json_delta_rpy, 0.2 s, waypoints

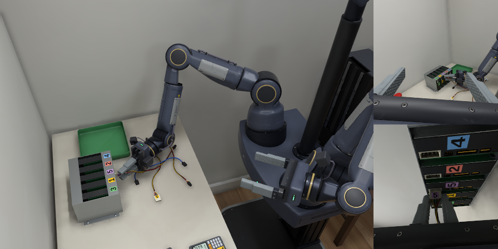R 630 -107 871, 82 57 -1, 0 0 -100, 20. L 332 230 1182, 73 -68 -7, -67 -71 -23, 110. Camera 648 693 1845, -22 -69 -69, -95 30 0

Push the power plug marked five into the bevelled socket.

{"right": {"position": {"x": 4.2, "y": -0.3, "z": 1.2}, "rotation": {"roll": 0.3, "pitch": -0.6, "yaw": -0.3}, "grip": 0.09}, "left": {"position": {"x": -0.1, "y": -0.1, "z": 0.0}, "rotation": {"roll": 0.0, "pitch": -0.1, "yaw": 0.0}}}
